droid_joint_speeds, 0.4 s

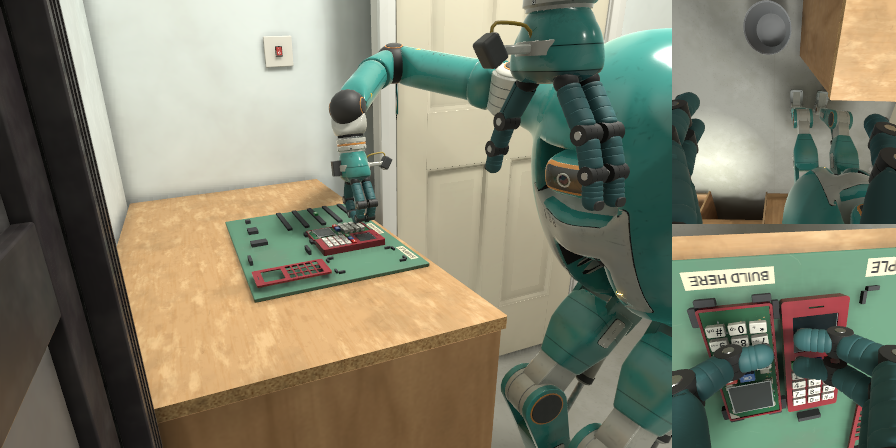R joints 109 92 -89 122 -78 66 139, 432 -263 42, -1 18 -98, -2 98 18, 14, tips 0 -16 130, 12 15 131, -12 14 130. L joints 137 84 -81 117 -61 97 -26, 414 217 243, 0 0 -100, 0 -100 0, 126, tips 0 75 145, 12 -74 147, -12 -74 147. Torso joints 384. Base. Camera 735 570 354, -27 -90 -33, -95 31 -5

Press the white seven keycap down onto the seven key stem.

[-0.05, -0.03, -0.02, 0.00, -0.06, -0.06, 0.02, 0.90, 0.000, 0.000, 0.000, 0.000, 0.000, 0.000, 0.000, 0.000, 0.000, 0.00, 0.00, 0.00, 0.00, 0.00, 0.00, 0.00, 0.00, 0.000, 0.000, 0.000, 0.000, 0.000, 0.000, 0.000, 0.000, 0.000, 0.000, 0.000, 0.000, 0.000]
